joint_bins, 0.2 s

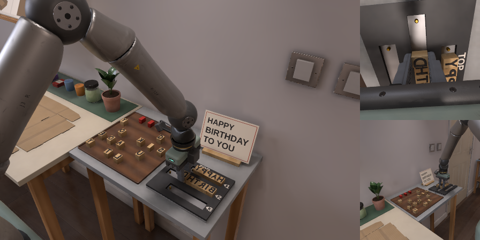R joints 7 36 -13 109 16 32 59, 525 -147 39, 8 0 -100, 100 0 8, 25. Torso joints 496. Base. Camera 15 -483 645, 68 48 -56, 58 -81 2

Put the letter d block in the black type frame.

124 134 124 120 124 139 133 0 128 128 128 128
